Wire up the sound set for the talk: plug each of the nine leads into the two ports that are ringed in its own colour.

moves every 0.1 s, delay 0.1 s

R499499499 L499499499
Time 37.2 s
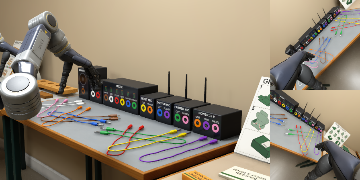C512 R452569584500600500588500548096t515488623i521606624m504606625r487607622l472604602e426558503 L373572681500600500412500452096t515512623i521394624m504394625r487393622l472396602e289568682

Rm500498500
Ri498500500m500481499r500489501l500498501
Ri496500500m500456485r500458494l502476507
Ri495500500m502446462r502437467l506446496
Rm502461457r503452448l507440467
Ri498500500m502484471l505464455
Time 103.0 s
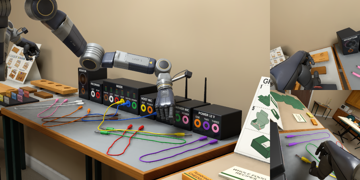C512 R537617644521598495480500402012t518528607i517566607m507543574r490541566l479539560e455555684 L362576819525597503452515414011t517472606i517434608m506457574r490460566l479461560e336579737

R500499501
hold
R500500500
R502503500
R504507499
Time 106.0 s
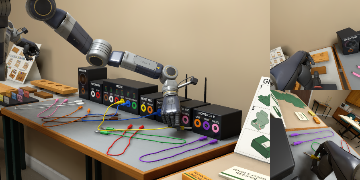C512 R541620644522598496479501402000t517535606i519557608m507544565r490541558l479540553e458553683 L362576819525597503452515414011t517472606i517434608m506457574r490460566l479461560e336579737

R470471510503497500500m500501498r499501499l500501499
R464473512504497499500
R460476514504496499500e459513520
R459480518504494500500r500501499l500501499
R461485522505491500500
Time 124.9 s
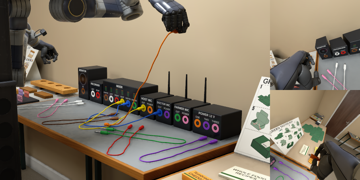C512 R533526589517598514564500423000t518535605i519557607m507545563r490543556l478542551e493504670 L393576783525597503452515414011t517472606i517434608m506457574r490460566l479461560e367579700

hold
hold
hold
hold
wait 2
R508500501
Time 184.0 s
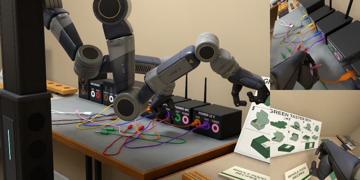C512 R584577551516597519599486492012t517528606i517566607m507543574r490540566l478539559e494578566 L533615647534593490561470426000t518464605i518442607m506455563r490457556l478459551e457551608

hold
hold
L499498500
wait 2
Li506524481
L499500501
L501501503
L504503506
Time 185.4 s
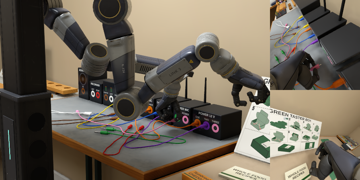C512 R584577551516597519599486492012t517528606i517566607m507543574r490540566l478539559e494578566 L541619654535593491560471426000t518464605i518443607m506455563r490457556l478459551e465549616

L510504510
L506501507
L503500504
L503499503
L504499504500499500500
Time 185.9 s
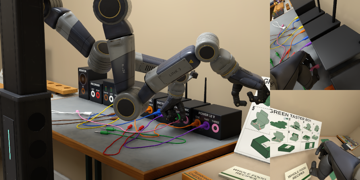C512 R584577551516597519599486492012t517528606i517566607m507543574r490540566l478539559e494578566 L545621657535593491560470425000t518464605i518443607m506455563r490457556l478459551e469547621

L504499504499496501500
L504499503499494501500
L505499504499492501500
L506498505498491502500
L508498506498491502500t504479487
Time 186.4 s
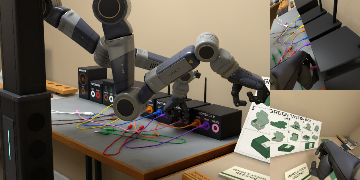C512 R584577550516597519599485492012t517528606i517566607m507543574r490540566l478539559e494578566 L547621658533594493569471434000t517464605i518442607m506455563r490457556l478459551e476542629

L508497508499492501500
L507496509499495500500
L507496509t505478485i505523483
L506496508500499499500
hold
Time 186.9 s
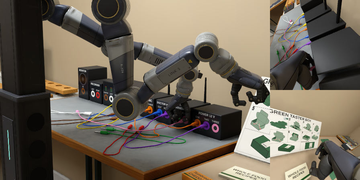C512 R584576550516597519599485492012t517528606i517566607m507543574r490540566l478539559e495578566 L548621659532595494575471440000t514463605i518442608m506455563r490457556l478459551e481537638

hold
L505496508496505497500
L505496509492510496500
L505496509492510496500
L505497507
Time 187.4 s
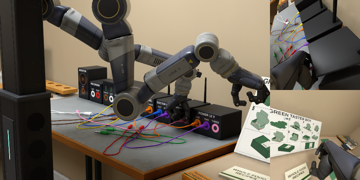C512 R584577551516597519599486492012t517528606i517566607m507543574r490540566l478539559e495578566 L548620659533593482568463437000t514463605i519442608m506455563r490457556l478459551e478541632

L506497507499502499500
hold
hold
hold
L501498503501501499500
L497499501501502499500t505484490i504519488e496501487
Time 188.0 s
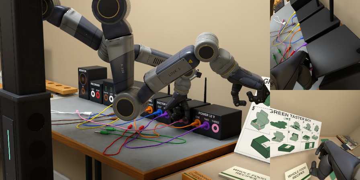C512 R584576550516597519599485492012t517528606i517566607m507543574r490540566l478539559e495578566 L548620659533592481567463436000t514463605i519442608m506455563r490457556l478459551e477541631

L496499500t501494497i501507497e497500490
Lt499500500i500499500e499500497
Lt499501500i500498500
Lt499503501i500497500
Lt500504500i500497500
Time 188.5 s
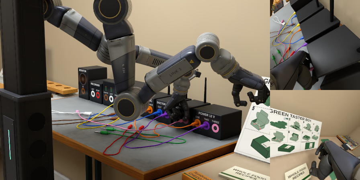C512 R584577551516597519599486492012t517528606i517566607m507543574r490540566l478539559e495578566 L548620659534592481566463435003t514465606i518440608m506455563r490457556l478459551e476541628

Lt501505501i499496500m500501505r500502504l500501502
Lt503503500m500502507r500501504l501502505
Lt502503500i499497499m500502508r500502507l500501504
L498496499t502502500m500500506
L496492498i500499500m500499504r500500503l500500502
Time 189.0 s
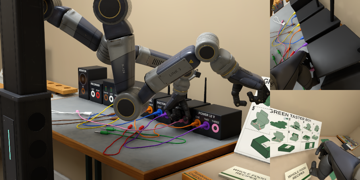C512 R584577551516597519599486492012t517528606i517566607m507543574r490540566l478539559e495578566 L548620659533592481566463435010t516471606i517435608m506457571r490459562l478460556e476541628

L493486495r500500502
L488481492r500500502l501500502
L481479489501503500500m500500501r500500502
L474481488502507501500l500500502
L467488489505514502500r500500501l500500501
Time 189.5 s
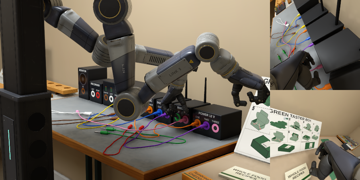C512 R584577551516597519599486492012t517528606i517566607m507543574r490540566l478539559e495578566 L541612656533592481564463432012t517472606i517434608m506456574r490460565l479460558e468544615

L462496493508520503500
L459503499511526503500l501501501e452529479
L459508505513531502500
L461510508514534500500
L464509510514533499500
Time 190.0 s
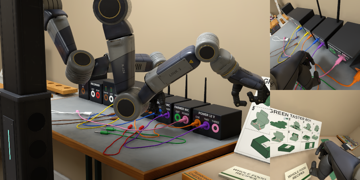C512 R584577551516597519599486492012t517528606i517566607m507543574r490540566l478539559e495578566 L520612655521597486527481406012t517472606i517434608m506456574r490460566l479461560e439562607

L474506509511525498500
L485504507507517498500e462525534
L489504506505513498500e468527557
L489504505504512499500e470524569
L488505504503511499500e476514561
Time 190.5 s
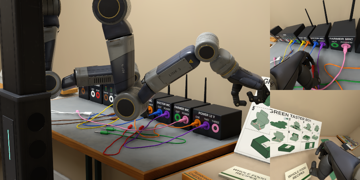C512 R584577551516597519599486492012t517528606i517566607m507543574r490540566l478539559e495578566 L510615659522598495487497401012t517472606i517434608m506456574r490460566l479461560e416577632

L489505504503509499500e481506545
L493502501502506499500
L497500500
hold
hold
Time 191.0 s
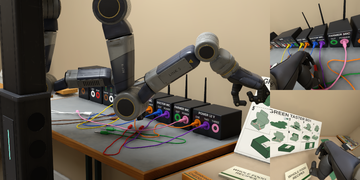C512 R584577551516597519599486492012t517528606i517566607m507543574r490540566l478539559e495578566 L507617660522597496476501403012t517472606i517434608m506456574r490460566l479461560e411579645

hold
hold
B500502500
B499508500
B497518500
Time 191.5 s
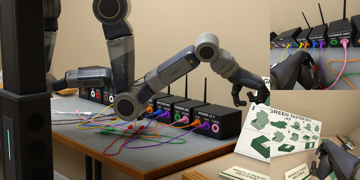C512 R584577551516597519599486492012t517528606i517566607m507543574r490540566l478539559e494578567 L506617661522597496476501403012t517472606i517434608m506456574r490460566l479461560e410579646

B495529500
B494539500
B493547500
B493554500
B492559501
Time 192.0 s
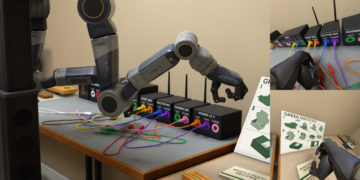C512 R566577567516597519599486492012t517528606i517566607m507543574r490540566l478539559e477578582 L489617676522597496476501403012t517472606i517434608m506456574r490460566l479461560e393579661

B491563501
B490565500
B490566500
B490566500
B491564500
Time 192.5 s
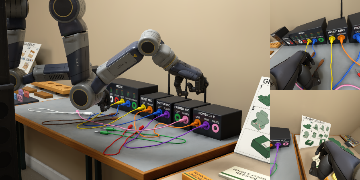C512 R540577591516597519599486492012t517528606i517566607m507543574r490540566l478539559e451578606 L462617701522597496476501403012t517472606i517434608m506456574r490460566l479461560e367579685

B492560500
B492554501
B493547501
B494539500
B496530500
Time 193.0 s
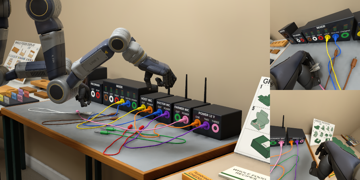C512 R519576611516597519599485492012t517528606i517566607m507543574r490540566l478539559e430578625 L441617720522597495476501403012t517472606i517434608m506456574r490460566l479461560e346579704

B497521500
B498510500
hold
hold
hold
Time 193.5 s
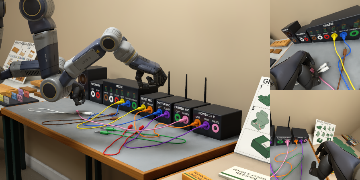C512 R515577614516597519599486492012t517528606i517566607m507543574r490540566l478539559e425578629 L437617723522597496476501403012t517472606i517434608m506456574r490460566l479461560e341579707

hold
hold
hold
hold
hold
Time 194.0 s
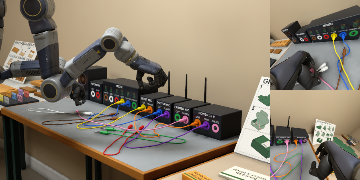C512 R515577614516597519599486492012t517528606i517566607m507543574r490540566l478539559e425578629 L437617724522597496476501403012t517472606i517434608m506456574r490460566l479461560e341579708

hold
L499500499t500501500i500499500
L502501494498500501500t499509500i499491499
L505502487495500501500t498515506i498483507
L509503481492500502500t498517513i498479517e513499485
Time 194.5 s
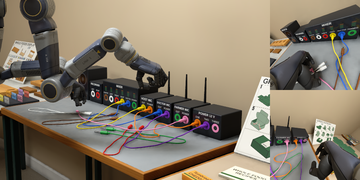C512 R515577614516597519599486492012t517528606i517566607m507543574r490540566l478539559e425578629 L439618720521597492476497403025t516481608i516424610m506456574r490460566l479461560e343579704

L511505479492500502500t500515516i499486515e516498487
L508507486495500501500t500510511e511499492
L503509493497500501500t501505505i500499502e504500499
L500509499
L499509503
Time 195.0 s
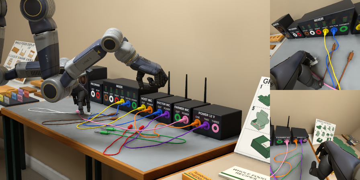C512 R515577614516597519599486492012t517528606i517566607m507543574r490540566l478539559e425578629 L442622714518597484477488403048t516496625i515409625m506456574r490460566l479461560e348578701

L499508506t499500500
L500506509i500501500
L502503514
L503501518
L503501517
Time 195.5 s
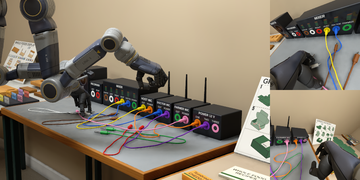C512 R515577614516597519599486492012t517528606i517566607m507543574r490540566l478539559e425578629 L444624720518597484477488403047t515496625i515411626m506456574r490460566l479461560e349578700

L502500513i500498500
L500497507
L498493502t500500499i500501496
L497488500501500499500t500495494i500511483
L494485499502500499500t501489486i501511483
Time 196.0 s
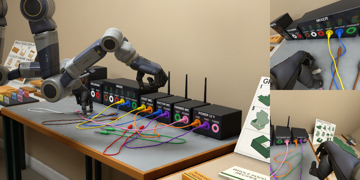C512 R515577614516597519599486492012t517528606i517566607m507543574r490540566l478539559e425578629 L444622723519597484477489403043t515494623i515417619m506456574r490460566l479461560e349578700

L489486499505500499500t500490484i501509488
L485489499507500498500t501491488i502510497
L486494499507500498500t501490494i501511499
L489497500505500499500t501491498i501505500
Lt501492500i500503500
